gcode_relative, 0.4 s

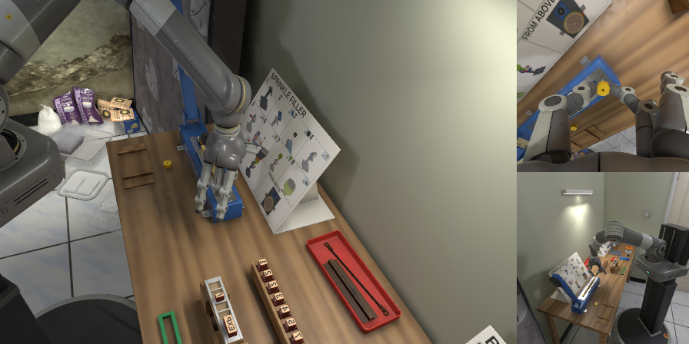R 438 -294 121, 0 0 -100, -99 -13 0, 18, tips 0 -22 175, 30 105 172, 0 20 178, -30 97 176. Base. Camera -217 -700 868, 67 32 -67, 48 -88 6

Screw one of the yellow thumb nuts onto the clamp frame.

G91 G1 X0.8 Y2.3 Z-9.7 A-0.1 B0.0 C0.4 S3.7
